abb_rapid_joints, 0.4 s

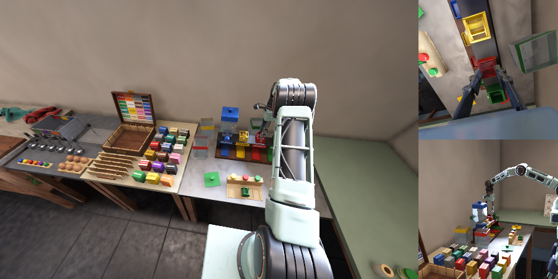R joints 3 60 -11 58 11 63 -104, 678 -91 215, 0 0 -100, 100 0 0, 39. Torso joints 436. Base. Camera -1 147 831, 67 10 -74, 15 -99 0
MoveAbsJ [2.7,59.6,-11.1,58.3,10.9,62.7,-103.6], vmax, fine, tool0;
g_MoveTo 39.4;
Set_torso [435.8];
Set_base [0.0,0.0,0.0];

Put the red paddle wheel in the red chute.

MoveAbsJ [2.8,60.3,-10.9,58.5,10.9,61.8,-103.6], vmax, fine, tool0;
g_MoveTo 31.7;
